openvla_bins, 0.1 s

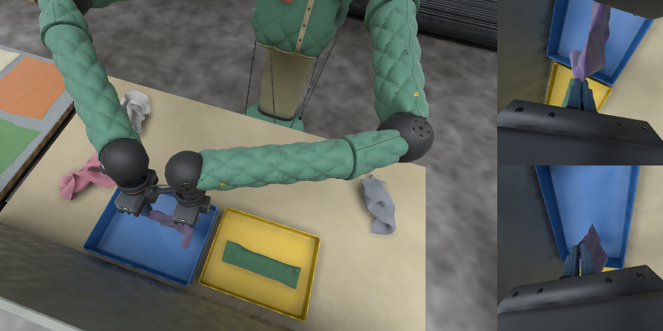R -281 123 622, -14 64 75, 17 -73 66, 5. L -151 148 617, -13 64 75, 17 -73 66, 2. Base. Camera 847, 4 -39 -92

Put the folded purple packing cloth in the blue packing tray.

123 136 127 127 130 133 16 123 139 125 127 131 133 0 128 128 128
